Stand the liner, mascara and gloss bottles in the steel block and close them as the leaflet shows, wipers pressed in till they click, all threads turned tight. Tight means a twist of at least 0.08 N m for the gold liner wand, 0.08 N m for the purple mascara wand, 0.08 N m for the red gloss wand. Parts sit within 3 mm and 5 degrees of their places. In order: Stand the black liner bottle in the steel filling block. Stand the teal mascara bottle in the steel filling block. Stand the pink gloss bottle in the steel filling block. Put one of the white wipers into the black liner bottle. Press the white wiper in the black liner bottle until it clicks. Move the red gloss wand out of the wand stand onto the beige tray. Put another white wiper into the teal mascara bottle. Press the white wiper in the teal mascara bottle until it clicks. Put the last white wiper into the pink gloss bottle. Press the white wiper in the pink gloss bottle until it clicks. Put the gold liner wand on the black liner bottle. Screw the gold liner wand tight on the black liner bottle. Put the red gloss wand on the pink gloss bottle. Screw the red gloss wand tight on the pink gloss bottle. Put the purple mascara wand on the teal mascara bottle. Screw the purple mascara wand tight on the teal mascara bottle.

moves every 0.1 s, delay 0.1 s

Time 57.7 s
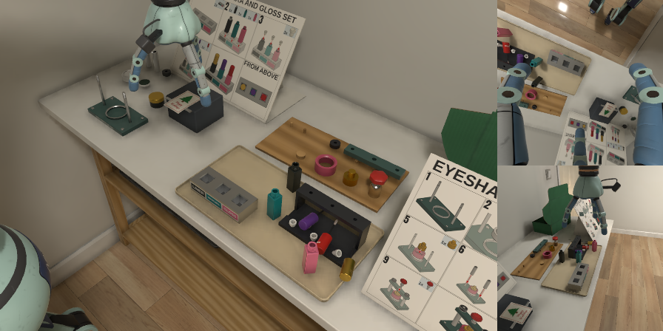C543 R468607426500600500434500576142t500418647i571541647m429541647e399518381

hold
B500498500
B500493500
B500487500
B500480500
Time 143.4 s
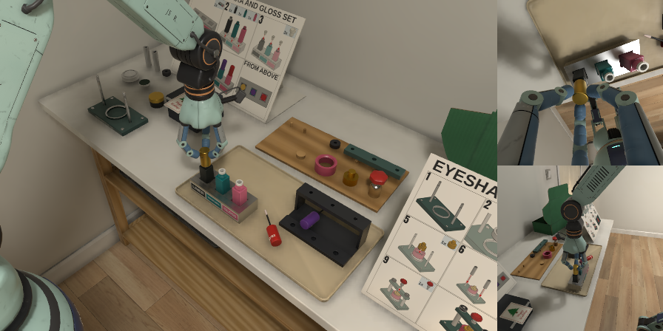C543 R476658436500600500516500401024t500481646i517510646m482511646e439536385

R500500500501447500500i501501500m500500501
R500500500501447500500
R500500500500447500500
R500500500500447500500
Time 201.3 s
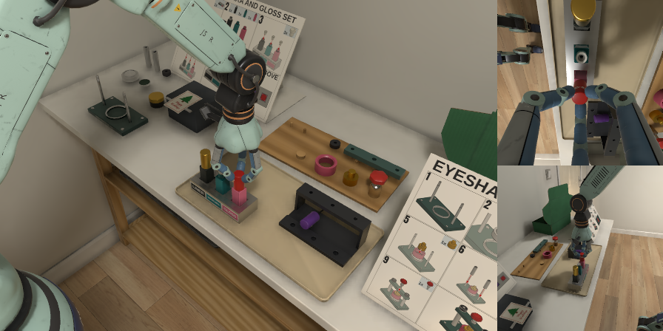C543 R495659418500600500599500514018t500483646i514508646m486509646e448537378

R500500500500554500500
R500500500500553500500
R500500500500544500500
R500500500500535500500
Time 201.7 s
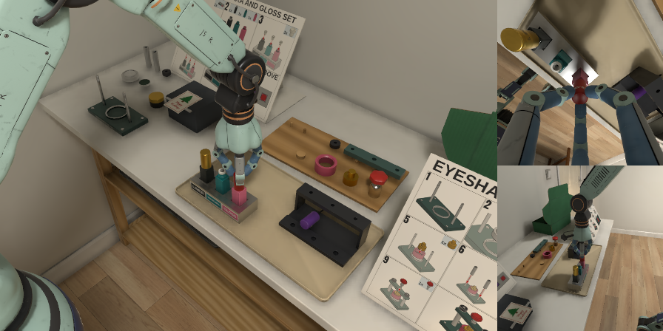C543 R495659419500600500580500440018t500483646i514508646m486509646e448537378

R500500500500531500500
R500500500500530500500t500506497i491497496m506492496
R500500500500530500500t500507497i489498496m506491496
R500500500500530500500t500508496i487498494m507490495
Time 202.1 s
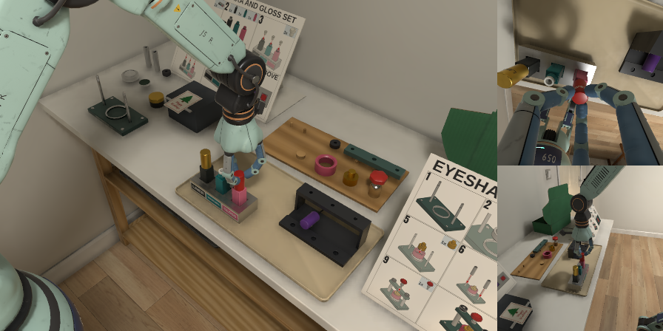C543 R495659419500600500545500411018t500483646i516506646m487510646e448537378

R500500500500530500500t500510496i485498494m508488494
R500500500500529500500t500510495i485499493m509487493
R500500500500499500500m508486493
Ri484501494
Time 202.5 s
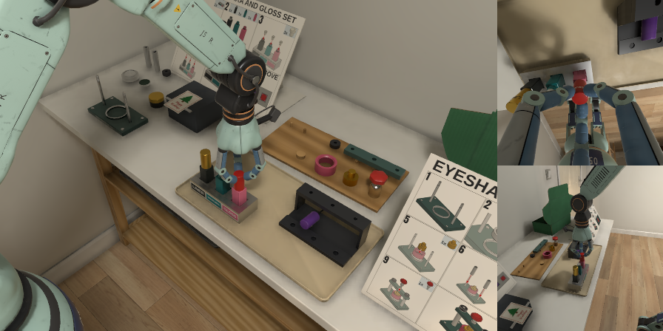C543 R495659419500600500508500400017t500483646i516504645m487512646e448537378

Ri485501494m508485493
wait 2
Rt500509496i489497495m510490494
Rt500504498i494500498m504494497
Rt500499500i500501500m499500500
R500499500t500497500i502502500m498501500
Rt500496500i504503500m496502500
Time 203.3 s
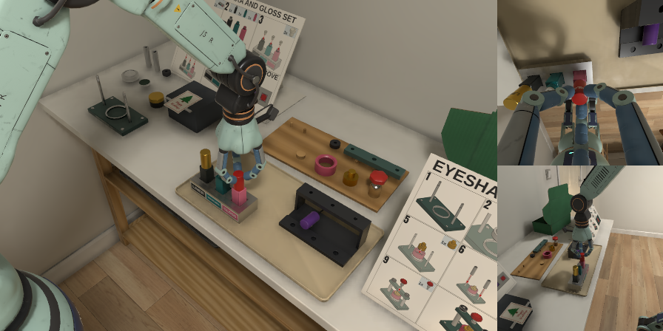C543 R495659419500600500519500402020t500482646i516506646m485511646e448537378

hold
Rt500498500m497501500
Rt500498500i502502500m498500500
Ri501503500m498499500
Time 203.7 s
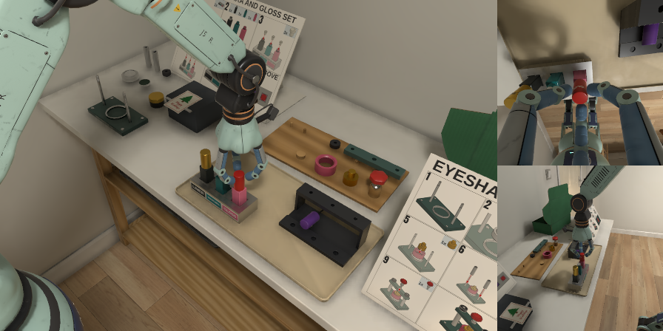C543 R495659419500600500519500402028t500478646i519509646m481513646e448537378

R500497500i501503501
R501493499501500501500t500499501i501502501
R508490494507503509500
R517488487515507519500
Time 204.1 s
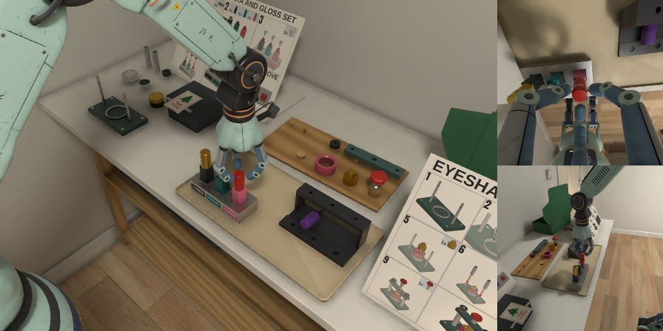C543 R496656418494600505517506402031t500476647i520512646m480512646e449536376

R524491481525512522500
R527496478532517519500
R527501477534522511500
R525505478532527502500
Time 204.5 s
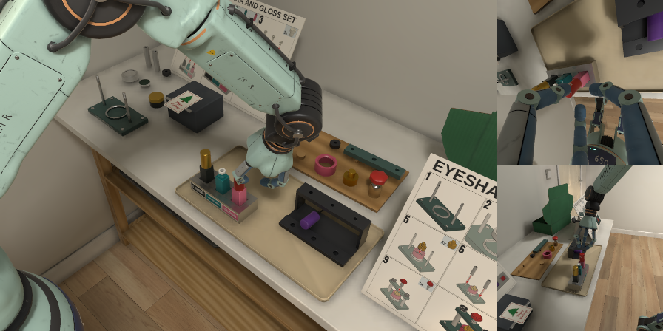C543 R506654411476584549489548413031t500476647i521512647m480512646e462541363

R523509479525530494500
R520512481517530490500
R518517484509530488500
R516521486503528488500
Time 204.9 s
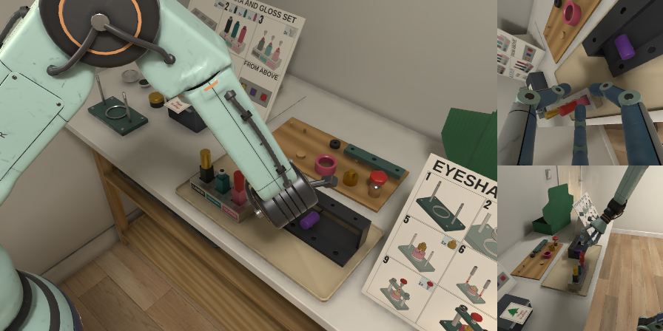C543 R517658404514567573464572441031t500476647i521512647m480512646e466541355

R513524487498525489500
R512527488495523490500
R510524491494519493500
R507518493495513495500
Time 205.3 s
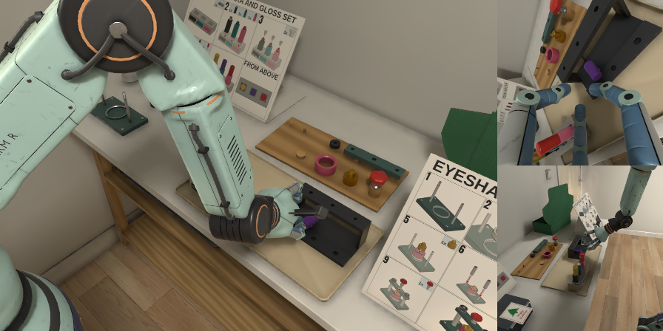C543 R524668398546565561457576451031t500476647i521512647m480512646e469545359

R503511496497507497500
R500504499498503499500
R500501500
R500500500
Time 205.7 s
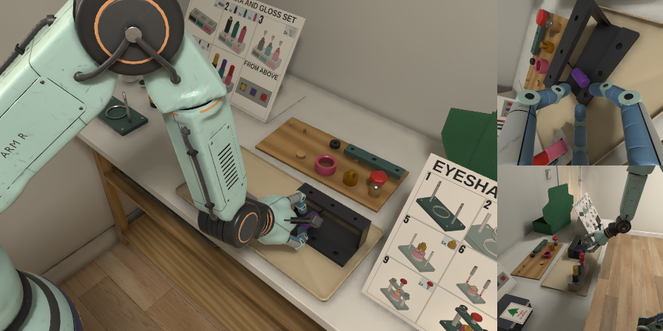C543 R525671397551566555456575451031t500476647i521512647m480512646e469547361

hold
hold
R502504503502501499500t500497500i502502500m497501500
R505509507503501498500
R510514512503502497500i502501500
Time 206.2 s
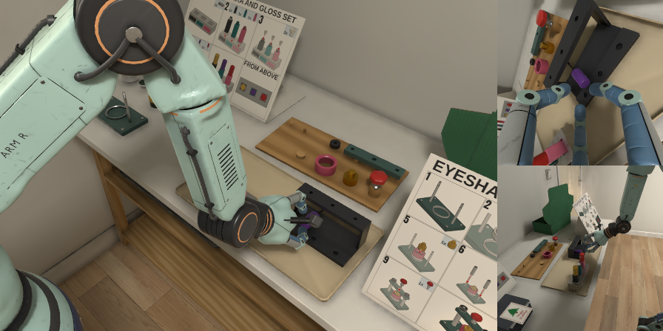C543 R525672398552564556456577453034t500475647i521513647m478512646e471549362

R513517515503502497500
R512516514
R510512511
R507508507
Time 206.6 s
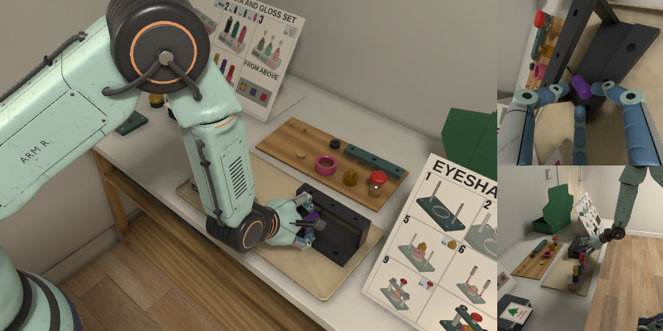C543 R531679404555561557457579456037t500473647i523513647m477513646e476557366

R504504504
R502502502
hold
hold
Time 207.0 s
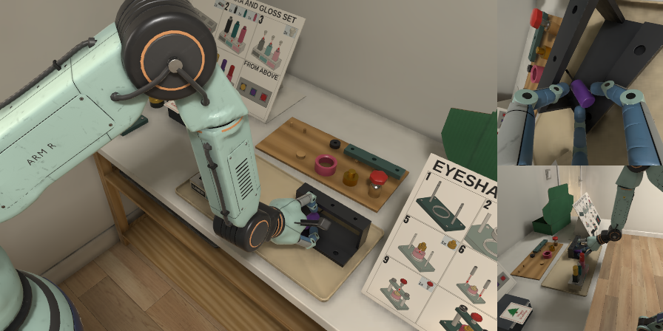C543 R532680405555561557458579456036t500474647i523512646m477513646e476559367

Rt500505500i496499501m504499501
Ri496499500m504499500
Rt500506500i495498500m504498500
Rt500505500i495498500m505497500
Ri496498500
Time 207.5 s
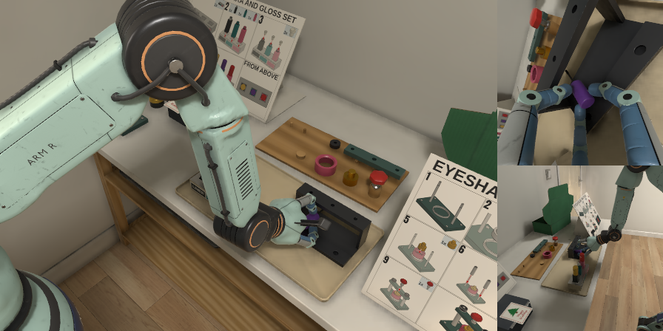C543 R532681406555561557457579456027t500480647i519510647m481511647e476559367

Rt500502499i498499499m502499499
R499499500t500504498i494497497m506497497
R497497498t500501500i497499499m504499499
R495493495t500499501m504499500
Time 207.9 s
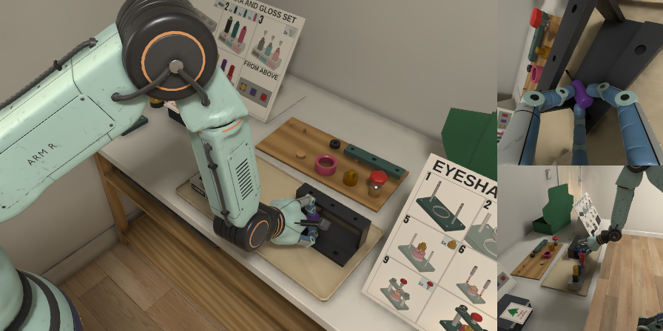C543 R532680405555561557457579456021t500484646i517509646m482509646e476558367

R489489488m503500500
R482485482
R478483478500498499500m504500499
R475479477499494496500i496500499
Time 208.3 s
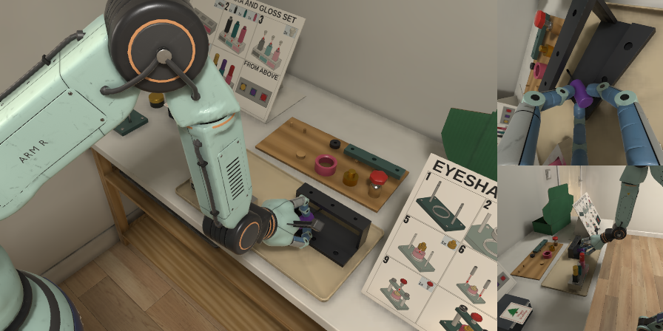C543 R526675399555561557458579456022t500482647i518509647m482509647e473551362

R476470485497483488500i495500499m505499499
R479460495495471480500
R484455505494463475500i494499499m505499498
R489456511494461471500m506499498
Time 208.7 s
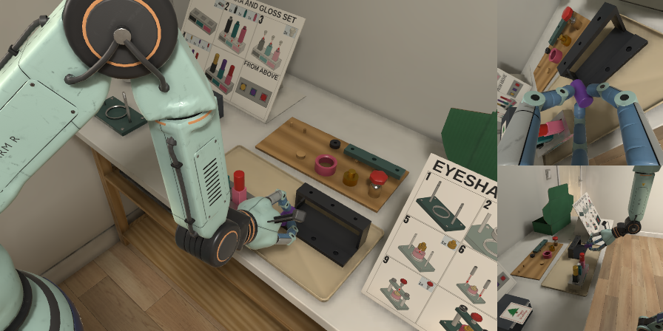C543 R516660395548553570492582443022t500482647i518509647m483509648e466541353

R491461513495461469500i494499498
R492466513496460468500i493499498m506499498
R492473512497460467500m507499497
R492480512499462466500i493499497
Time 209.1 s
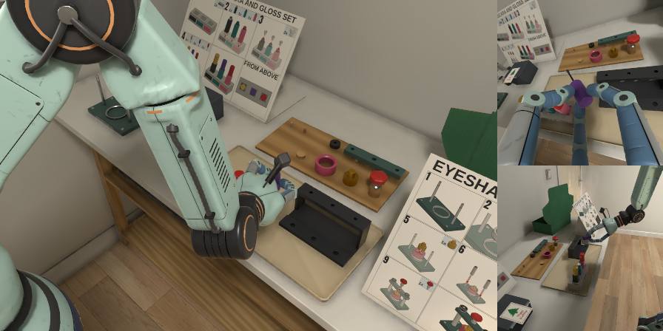C543 R510643401524543587560564452022t500482647i517509648m483509648e463537349

R493485513501462466500i492498497m508499497
R493489513502463466500
R493492512503463466500i492499497
R493494512504463466500m509498497
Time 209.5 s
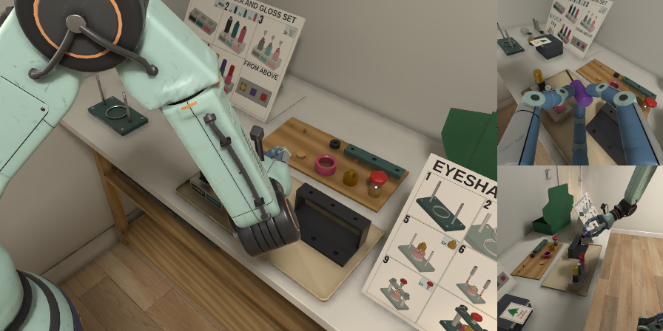C543 R506637406493538592598520499021t500482647i517509647m483509647e466540350

R493497513505463467500i491499496
R493498513507463468500m509498496
R493499513508463468500i491499496
R492499514509462468500i490499496m510499496
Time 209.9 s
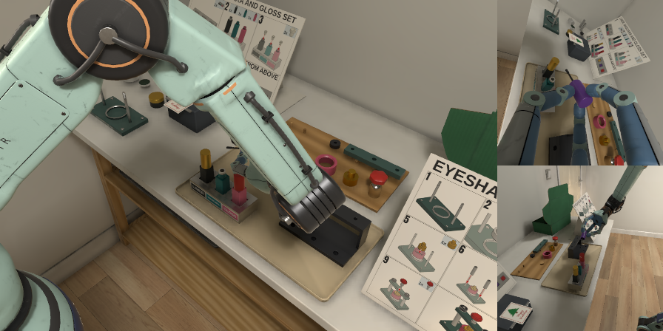C543 R502636411463542583581470551021t500482647i517509647m483508647e469545355

R491499514510462470500
R491499514511461470500m510499496
R491500514511460472500m511499496
R491499515511459473500i489499496
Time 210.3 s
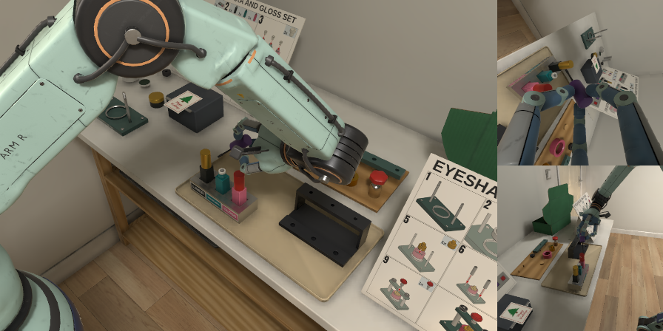C543 R497636416442553561519436574021t500482647i517509647m483508647e469548363

R491499515511460475500
R489499515511458476500m512499496
R489499515510456477500i488499496
R489500516509456479500
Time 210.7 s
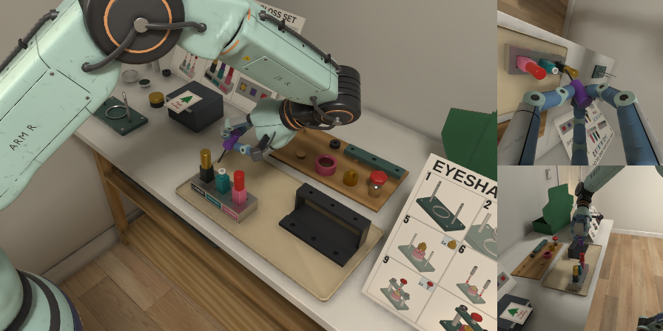C543 R493636422435570531450431552021t500482647i517509647m483509647e465548373

R488504516507457481500m512499496
R489509514506460484500i487499495m513499495
R493511508503475490500
R497511503501489496500m513499495
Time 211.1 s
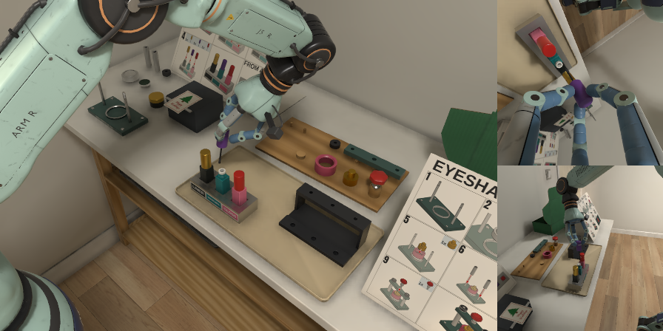C543 R489639427446584502416446503021t500482647i517509647m483509647e460548382

hold
R501502500i486498495m514499495
hold
hold
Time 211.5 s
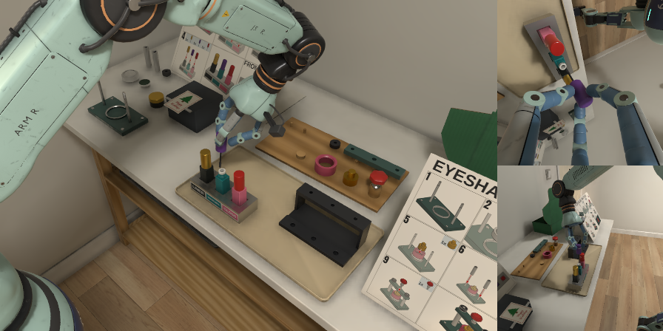C543 R489641427447585499415447498021t500482647i517509647m483509647e460549382

Ri486498494m514499494
R499500500500500498500m515499494
R497501501500500494500i485498494
R496501501499500492500m515498494
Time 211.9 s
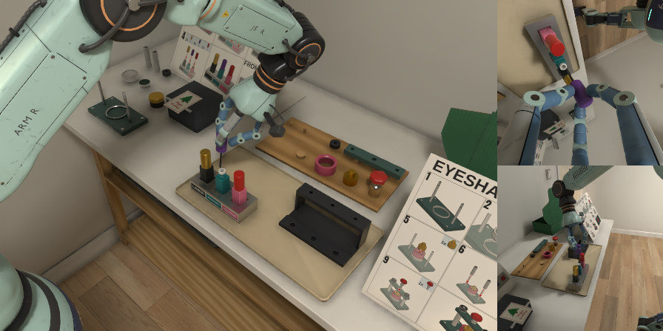C543 R488642427449586499414449498021t500482647i516509647m484509647e458547382

R498503500
R500508500
R501515500i485498493m516498493
R500519500i484498493
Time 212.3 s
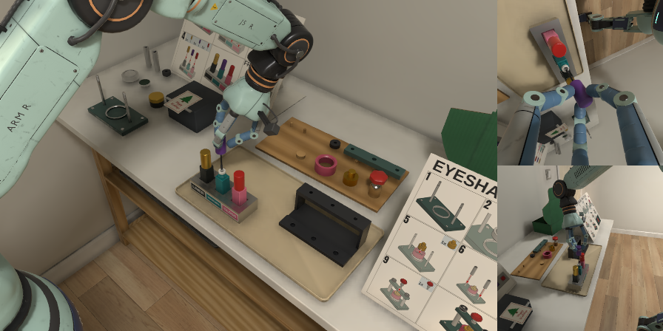C543 R488644428454589498411454499021t500482647i516509647m484509647e457547383

R499523500
R500524500
R500524500m517498493
R500520500
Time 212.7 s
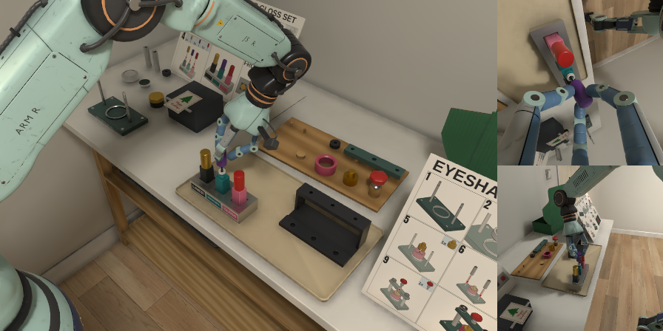C543 R488654428454589498411454499021t500482647i516509647m484509647e460552385

R500513500i483498493
R500507500
hold
Rm518497492
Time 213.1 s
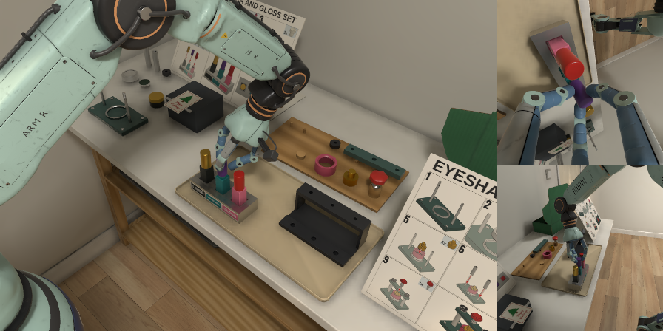C543 R488659428454589498411454499021t500482647i516509647m484509647e461554386

Ri483497492
hold
Rt500493500i489501493m511501493
Ri490502493m510502493
Ri491503494m509503494
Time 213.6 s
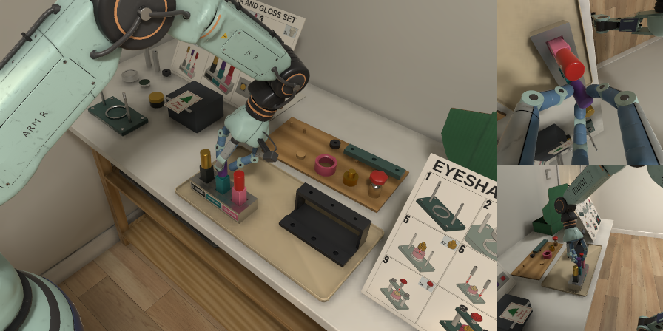C543 R488659428454589498411454499025t500477647i517510645m483510645e461554386

Rt500498500i492502496m508502495
R499499500500500498500i493501497m508501496
R498497500500500493500i494501497m507500497
R496494500501498486500i494500498m506500498
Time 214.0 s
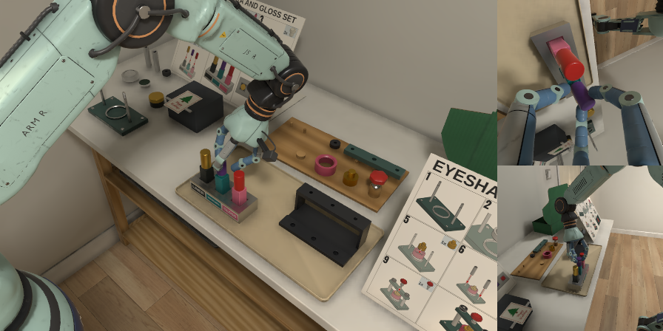C543 R488659428458591498409458499029t500475647i517513644m483513644e459551385

R493493500503493475500i495500499m505500499
R492493500505484469500i496499500m504500500
R493494500506470476500i496499500m503499500
R496497500504463486500i497498500
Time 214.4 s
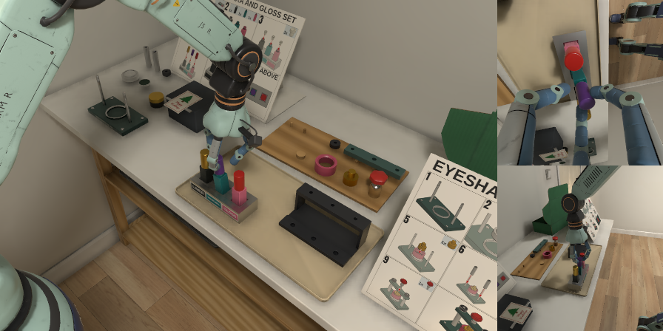C543 R485657428494600500404495472030t500475647i517514645m483513645e445537382

R500500500501469494500i498498499m502500500
R501501500500478498500i499498499m501500500
Ri504499501m495500502
R500500500500497500500i506500502m494500502
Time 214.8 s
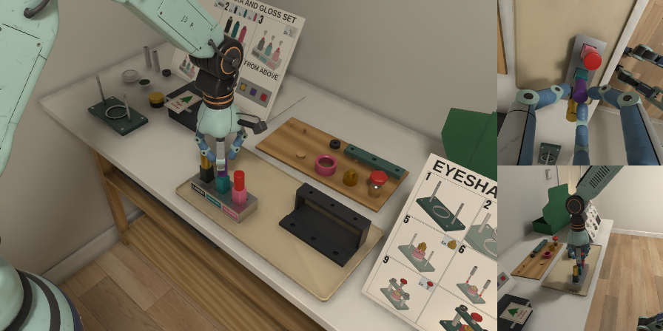C543 R486657428500600500419500442028t500475647i516512645m484512645e443536381

hold
hold
R500500500500506500500t500506500i496498500m504497500
R500500500500514500500
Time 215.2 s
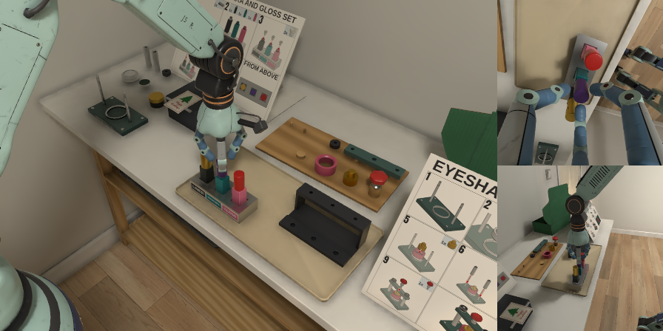C543 R486657428500600500417500444031t500477647i520512647m480512647e443536381

R500500500500531500500t500506500i496497500
R500501500500546500500t500506500i496497500m504497500
R499501500500552500500t500505500i496497500m504497500
R499500500500553500500t500501499i499500499m501499499
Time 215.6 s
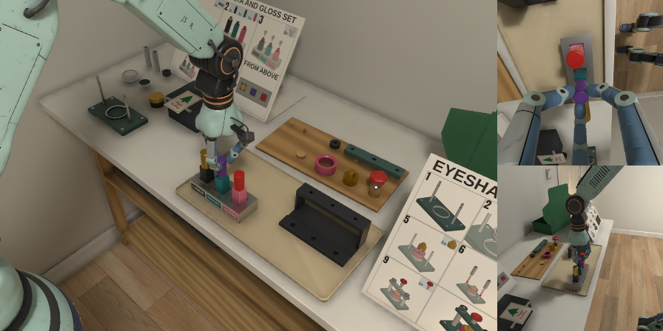C543 R486657428500600500400500502020t500483647i517509647m484509647e443536381

R500500500500554500500t500504497i493497496m506496496
R500501500500554500500t500509496i488495494m511494494
R500501500500556500500t500511495i485493493m514492493
R500500500500555501500m513492493
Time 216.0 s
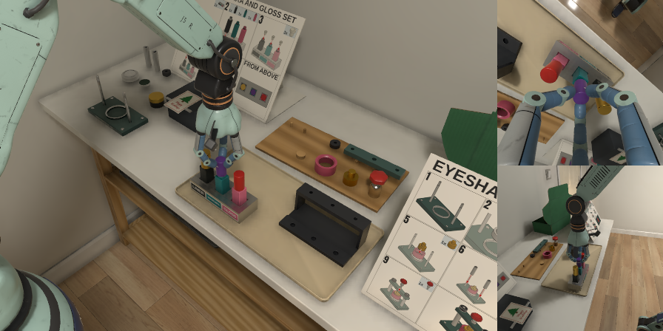C543 R486657428501600500433500574018t500485646i516508646m485509646e443536381

R500500500500555501500
R500500500500555500500
R500500500500554500500
R500500500500555500500
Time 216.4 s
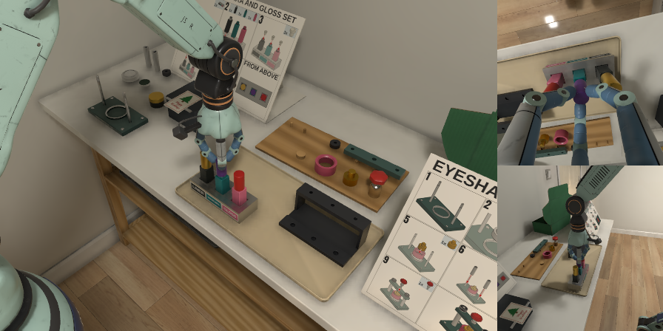C543 R486658428500600500509500600018t500485646i516508646m485509646e443536381

R500500500500555500500
R500500500500554500500
R500500500500554501500
R500501500500554501500
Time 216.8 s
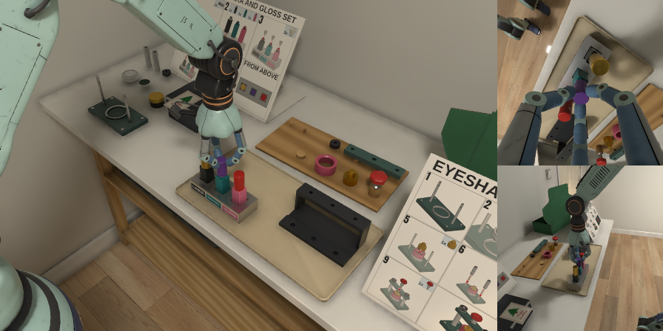C543 R486658428500600500580500560018t500485646i516508646m485509646e443536381

R500501500500554500500
R500500500500554500500
R500500500500555500500
R500500500500555500500
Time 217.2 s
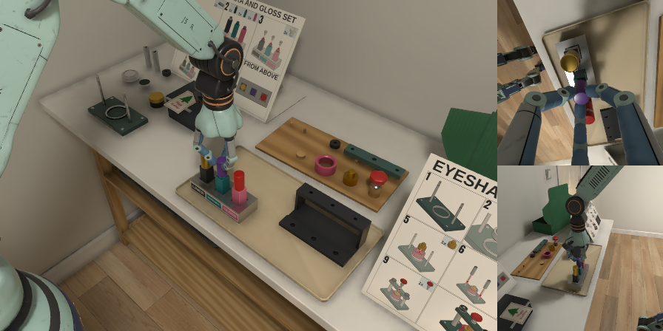C543 R486658428500600500599500483017t500485646i516508646m485509646e443536381

R499501500500554500500
R500501500500553500500i485494492m512493493
R500500500500554500500
R500500500500555500500
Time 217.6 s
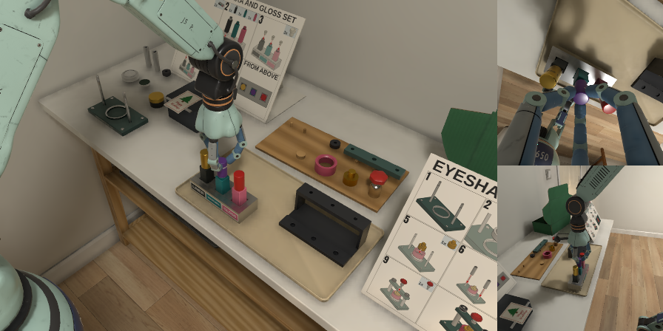C543 R486658428500600500554500416017t500485646i515508646m485509646e443536381

R500501499500554500500
R499501499500555500500
R499500500500555500500
R500501500500550500500
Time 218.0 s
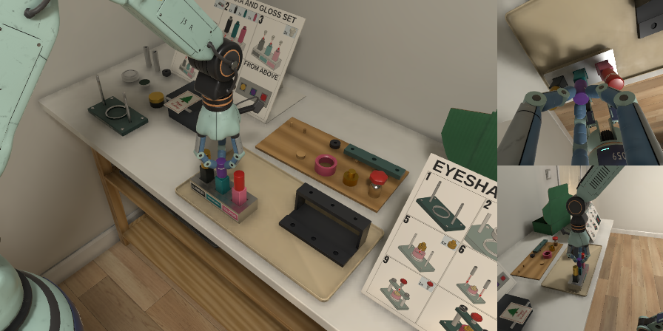C543 R485658427500600501475501403017t500485646i515509646m485509646e443536381

R500501500500531501500
R499500500500511501500
hold
hold
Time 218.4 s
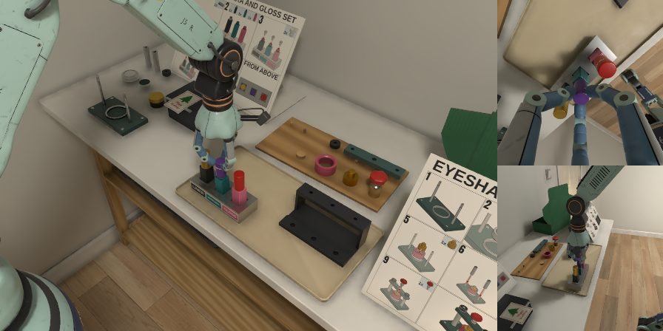C543 R485658428500600501449501414017t500485646i515509646m485509646e443536381

hold
hold
R500501500
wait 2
R499501500500497500500t500507497i489495495m510495496
R499501500500492500500t500502499i496498499m504498499
R500501500500475500500t500499500i501500500m499501500
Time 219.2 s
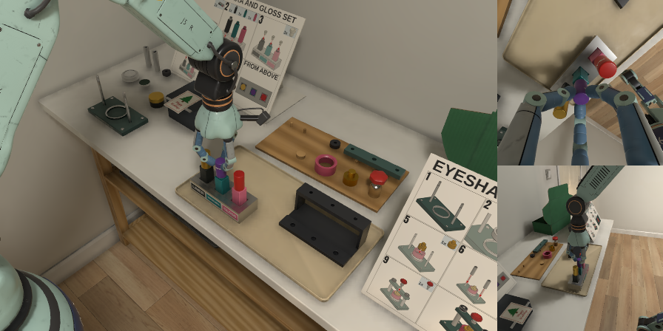C543 R485658428500600501452501412018t500485646i515509646m485509646e443536381

R500501500500456500500t500497500i503501500m498502500
R500501500500448500500
R500501500500446500500
R500500500500446500500t500498500m500500499
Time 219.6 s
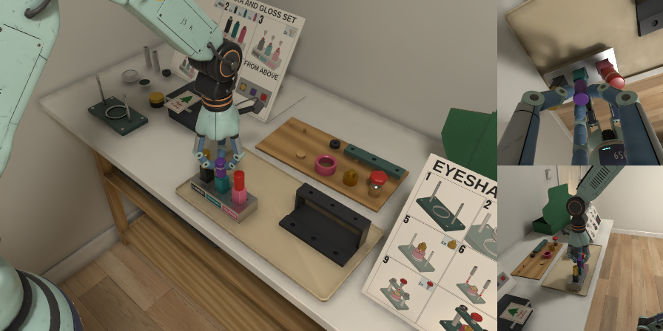C543 R485658427500600500514500401023t500482646i518510646m483510646e443536381

R500500500500446500500i499500500m500499500
R500500500500447500500i499500500
R500500500501447500500
R500500500501446500500
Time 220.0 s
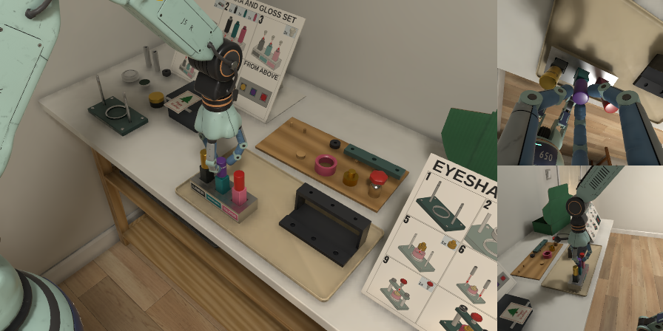C543 R485658427500600500582500442024t500480646i518510646m483510646e443536381

R500499500500447500500
R500500500500447500500m500501500
R500500501500446500500t500499500
R500500500500447500500
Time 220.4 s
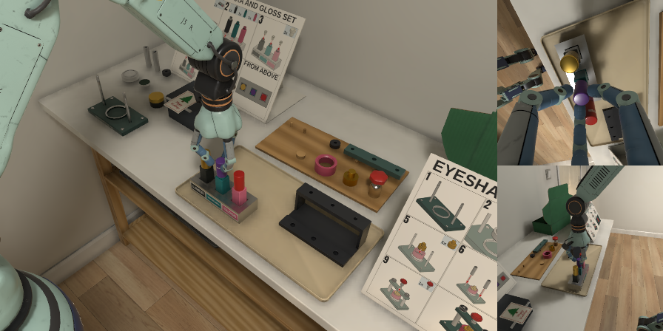C543 R485658427500600500598500519024t500480646i517510646m483510646e443536382

R500500500500446500500
R500500500500446500500
R500500500500446500500
R500500500500448500500
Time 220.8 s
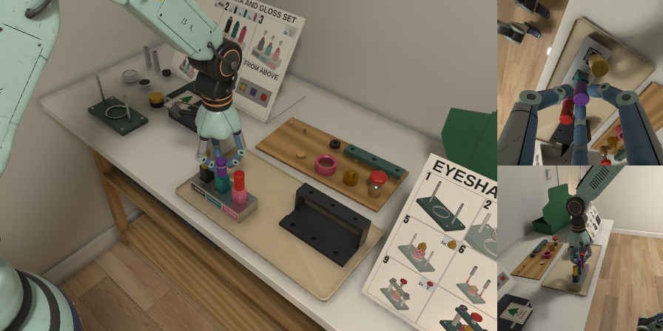C543 R485658427500600500554500584025t500479646i517510646m482511646e443536382

R500500500500446500500
R500500500500446500500i501500500
R500500500500447500500
R500500500500446500500
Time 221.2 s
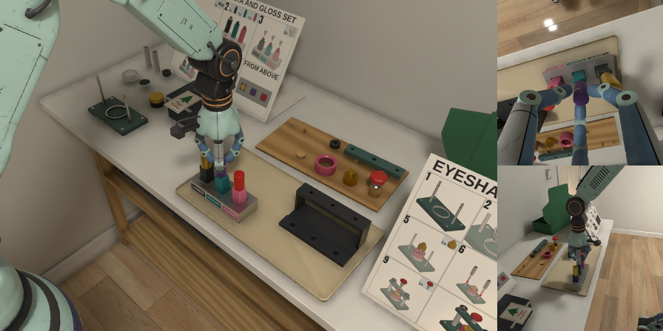C543 R485658427500600500476500597025t500479646i518510646m482511646e443536382

R500500500500446500500m499500500
R500500500501446500500
R500500500501447500500
R500500500500447500500
